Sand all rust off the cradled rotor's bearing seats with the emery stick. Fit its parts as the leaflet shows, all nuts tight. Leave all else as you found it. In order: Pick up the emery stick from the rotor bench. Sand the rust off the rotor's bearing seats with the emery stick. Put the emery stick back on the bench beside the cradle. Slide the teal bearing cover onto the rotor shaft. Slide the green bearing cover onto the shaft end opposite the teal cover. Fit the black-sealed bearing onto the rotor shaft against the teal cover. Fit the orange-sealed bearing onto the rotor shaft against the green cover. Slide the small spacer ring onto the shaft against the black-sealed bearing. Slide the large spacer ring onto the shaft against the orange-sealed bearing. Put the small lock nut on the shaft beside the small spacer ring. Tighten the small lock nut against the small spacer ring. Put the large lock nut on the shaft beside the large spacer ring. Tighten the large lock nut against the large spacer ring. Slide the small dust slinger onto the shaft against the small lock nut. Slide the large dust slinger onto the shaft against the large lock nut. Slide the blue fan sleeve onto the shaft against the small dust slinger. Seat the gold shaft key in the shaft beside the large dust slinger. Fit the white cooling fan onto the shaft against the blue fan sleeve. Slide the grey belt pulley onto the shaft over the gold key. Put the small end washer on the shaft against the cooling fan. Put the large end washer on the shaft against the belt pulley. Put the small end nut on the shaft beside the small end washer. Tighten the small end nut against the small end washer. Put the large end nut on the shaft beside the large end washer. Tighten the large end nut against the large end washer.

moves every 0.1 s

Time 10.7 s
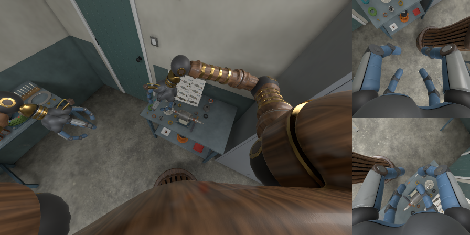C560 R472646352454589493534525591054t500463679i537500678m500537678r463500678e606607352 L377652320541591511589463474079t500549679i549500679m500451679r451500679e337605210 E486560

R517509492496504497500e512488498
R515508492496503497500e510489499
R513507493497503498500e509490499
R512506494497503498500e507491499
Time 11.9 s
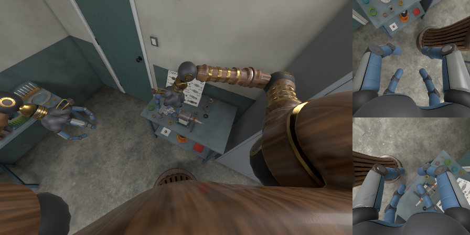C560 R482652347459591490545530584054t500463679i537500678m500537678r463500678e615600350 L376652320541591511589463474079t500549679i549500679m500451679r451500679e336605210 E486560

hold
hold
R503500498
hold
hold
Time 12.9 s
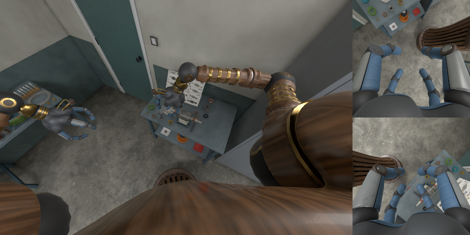C560 R483653347459591490545530584054t500463679i537500678m500537678r463500678e615600350 L377653320541591511589463474079t500549679i549500679m500451679r451500679e336605210 E486560

R501516499e498518502 L501516499e499518504
R501520499500500500500e498521501 L502519499e500521504
R502525499e498524500 L502524499e500524503
R502528499e499526499 L501527499e501525503
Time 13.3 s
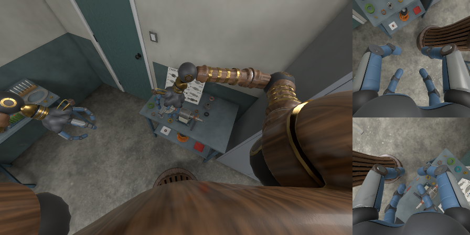C560 R483653347459591490545530584054t500463679i537500678m500537678r463500678e615599350 L377653320541591511589463474079t500549679i549500679m500451679r451500679e337604210 E486560

R502525499e499524500 L501524499e500524503
R502522499e499523500 L502521499e500522503
R502519499e498521501 L502519499e499520504
R501521499e498522501 L501521499e499521503
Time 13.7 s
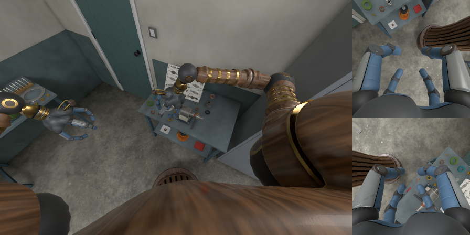C560 R483654347459591490545530584054t500463679i537500678m500537678r463500678e615600349 L377654321541591511589463474079t500549679i549500679m500451679r451500679e337604210 E486560

R501522499e498522501 L501521499e500522503
R501520499e499521501 L501520499e500521503
R502518499e499519501 L502518499e499520504
R502519499e499521501 L502519499e499521504
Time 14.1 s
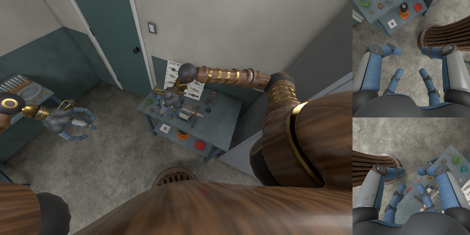C560 R483654347459591490545530584054t500463679i537500678m500537678r463500678e615599349 L377654321541591511589463474079t500549679i549500679m500451679r451500679e337604210 E486560

R502521499e499522501 L502520499e499522504
R501523499e498523500 L501522499e500523503
R501521499e498521501 L501520499e500521503
R502519499e499521501 L501519499e499520503
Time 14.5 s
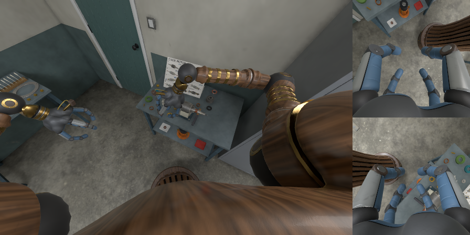C560 R483654347459591490545530584054t500463679i537500678m500537678r463500678e615600349 L376654321541591511589463474079t500549679i549500679m500451679r451500679e337605210 E486560

R502520499e499522501 L502520499e499521503
R501522499e499523501 L502521499e500522503
R501521499e498522501 L501521499e500522503
R502520499e499521501 L501520499e500521503
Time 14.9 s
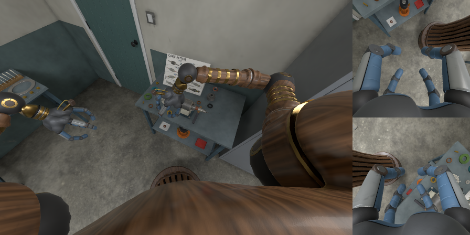C560 R483654347459591490545530584054t500463679i537500678m500537678r463500678e615601350 L376654321541591511589463474079t500549679i549500679m500451679r451500679e337606210 E486560

R502520499e499521501 L501520499e499521503
R501520499e499521501 L502519499e499521504
R501517499e498520502 L502517499e499520504
R501513500e498516502 L501513499e498516504
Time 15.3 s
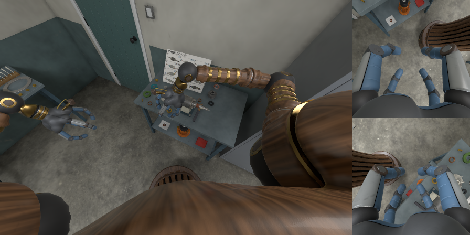C560 R483653347459591490545530584054t500463679i537500678m500537678r463500678e615600350 L377653321541591511589463474079t500549679i549500679m500451679r451500679e336605210 E486560

R502508499e499510501 L501508499e499510504
R502504499
hold
hold
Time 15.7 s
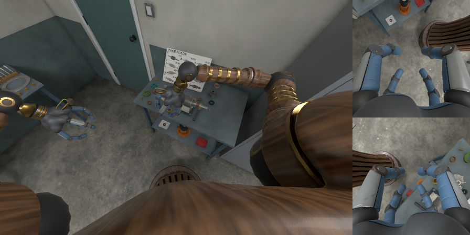C560 R483652347459591490545530584054t500463679i537500678m500537678r463500678e615600350 L376652321541591511589463474079t500549679i549500679m500451679r451500679e336605210 E486560

R501500499
hold
E501499
E514485
E536463
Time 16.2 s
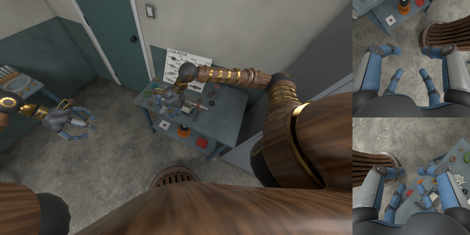C559 R483652348459591490545530584054t500463679i537500678m500537678r463500678e616600349 L377652321541591511589463474079t500549679i549500679m500451679r451500679e336605211 E487560

E553446
E552447
hold
hold
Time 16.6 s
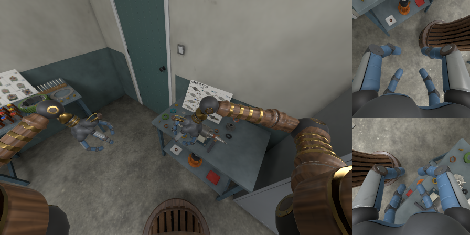C547 R507656346458591499562530573054t500463679i537500678m500537678r463500678e637604320 L398656343542591502582463456079t500549679i549500679m500451679r451500679e335608244 E499547

hold
hold
hold
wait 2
R502503507498503501500t500505499i496500500m500497500r504500500
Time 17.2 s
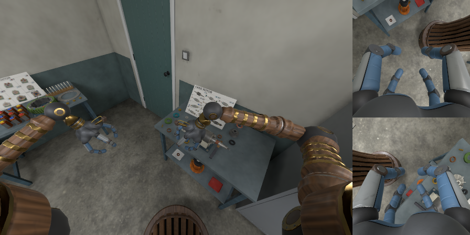C546 R510656346458591499564530571054t500463679i537500678m500537678r463500679e639604318 L400656345542591501581463454079t500549679i549500679m500451679r451500679e335609247 E500546

R503507517495508501500t500511499i491500500m500491500r509500500
R505512526493512502500t500512500i489500500m500489500r511500500
R505515532491514502500t500511500i488500500m500489500r512500500
R506515535490515502500t500510500i488500500m500488500r512500500e494510502
